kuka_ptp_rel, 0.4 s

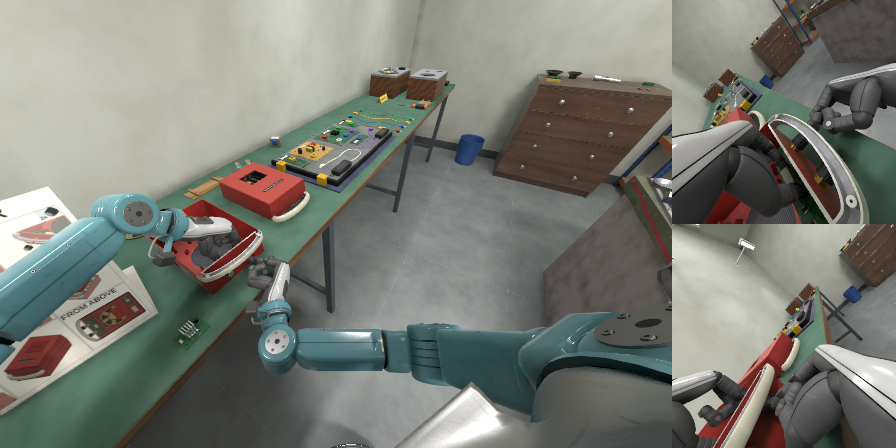R joints 35 9 -63 90 116 73 0, 581 -29 45, 90 44 1, 44 -89 -7, 0, tips 21 44 80, 18 44 123, 6 44 75. L joints 82 17 -69 66 81 -61 -27, 624 23 50, 2 0 -100, -38 92 -1, 9, tips 15 -30 124, 15 -64 124, 6 -45 62. Torso joints 206. Base. Head -29 43. Camera 179 -41 485, 65 -35 -68, -48 -88 0

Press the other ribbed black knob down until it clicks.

R: PTP_REL {A1 -0.98, A2 1.06, A3 -0.05, A4 1.90, A5 -0.27, A6 0.40, A7 -0.32}
R: SET_index({index_x -0.4, index_y 4.7, index_z 0.6})
L: PTP_REL {A1 0.04, A2 0.00, A3 -0.06, A4 0.19, A5 -0.13, A6 -0.01, A7 0.24}
L: GRIP(0.0)
SET_base({forward 0.2, left 0.2, turn_left 0.05})
